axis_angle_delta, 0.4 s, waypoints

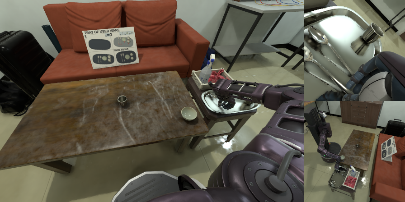R 346 -592 32, 0 0 -100, -23 -97 0, 8, tips 12 30 104, 17 50 105, 3 50 105, -10 50 102, -23 52 92. Base. Head -24 49. Camera 122 -35 568, 60 -27 -75, -41 -91 0

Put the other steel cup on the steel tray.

position: 0.0 -0.2 5.4; gripper: 0.8; thumb: 0.0 0.0 0.0; index: 0.0 0.0 0.0; middle: 0.0 0.0 0.0; ring: 0.0 0.0 0.0
base: 0.0 0.0 0.0
